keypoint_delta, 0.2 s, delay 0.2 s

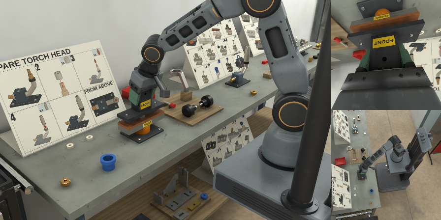R -78 477 1053, -26 94 23, -68 -1 -73, 56. Base. Camera 616, 0 45 89, 100 -1 0

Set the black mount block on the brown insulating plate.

R500508499493499493507499508 B500500500
